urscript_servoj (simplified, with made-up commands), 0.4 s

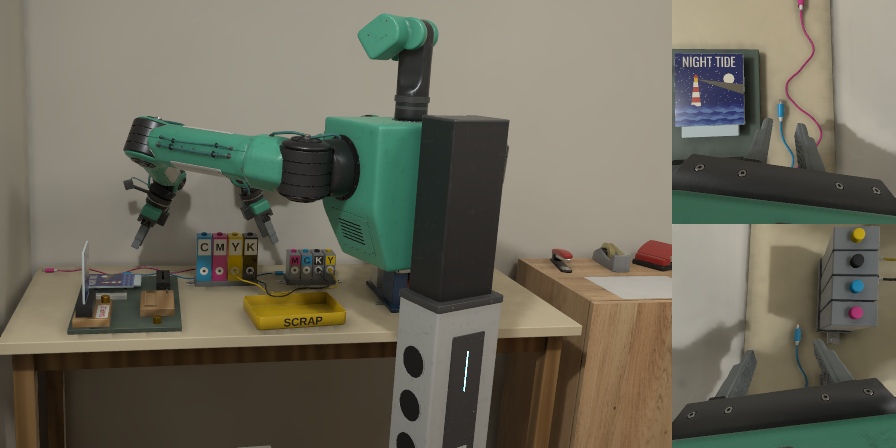R joints 94 -5 -117 57 -81 93 -22, 660 4 115, -7 -42 -91, -99 14 1, 72. L joints 94 32 -118 66 78 -70 100, 774 358 99, 21 36 -91, 86 -52 0, 28. Torso joints 654. Base. Camera -1183 1019 637, 81 -55 -22, -55 -83 6
right: servoj([1.6367, -0.0911, -2.0438, 0.9942, -1.4077, 1.6144, -0.3916])
right: rq_move(89)
left: servoj([1.6395, 0.5513, -2.0607, 1.1592, 1.3591, -1.2210, 1.7417])
left: rq_move(189)
set_torso([0.654])
set_base([0.000, 0.000, 0.0000])

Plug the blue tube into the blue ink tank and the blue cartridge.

right: servoj([1.5411, -0.1113, -2.0618, 0.8846, -1.3925, 1.5986, -0.2671])
left: servoj([1.5584, 0.4932, -2.0431, 1.0226, 1.3741, -1.2372, 1.8284])
set_base([0.000, 0.000, 0.0001])
